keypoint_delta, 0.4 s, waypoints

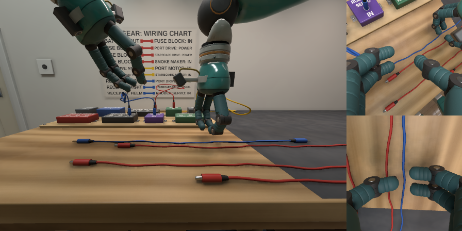R 84 96 256, 0 100 0, -12 0 99, 12, tips 0 -15 129, 12 14 131, -12 14 131. L -87 -21 263, 47 82 34, 79 -21 -58, 26, tips 0 22 146, 12 -21 146, -12 -21 147. Base. Head 0 13. Camera 124, 0 22 98, 100 0 0

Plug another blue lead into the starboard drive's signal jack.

R499529499501501496501501505t500501499i500500500m500501500 L500500500496500502503498497t500500500i500500500m500500500
